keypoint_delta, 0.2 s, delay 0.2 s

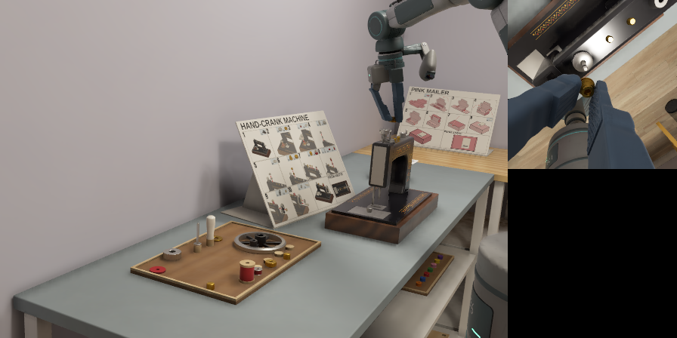R 394 225 1645, 20 98 0, 97 -20 10, 14. Base. Camera 521, 1 23 97, 100 -5 0

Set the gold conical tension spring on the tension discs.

R505516502505499501496500500 B500500500
